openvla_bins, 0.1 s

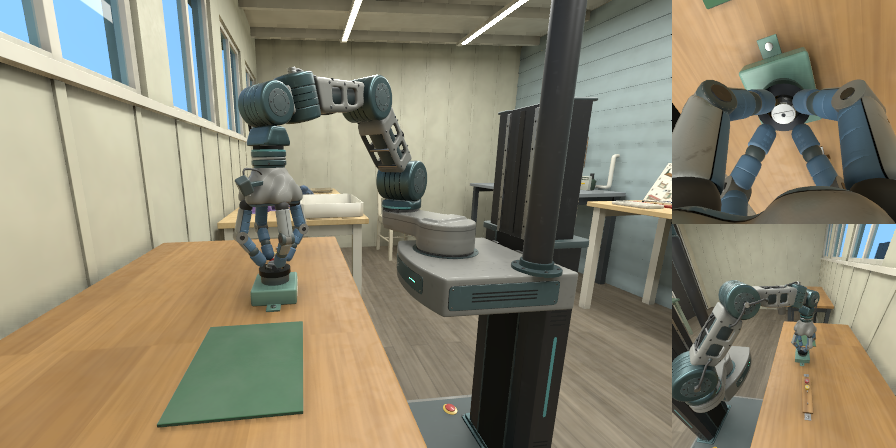R -115 56 573, 1 98 20, -56 -16 81, 30, tips 0 -25 158, 25 0 157, 0 25 157, -25 0 158. Base. Camera 250, -1 -98 -20

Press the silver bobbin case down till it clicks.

128 127 128 128 128 128 32 128 128 128 128 128 128 128 128 128 128 128 128 128 128 128
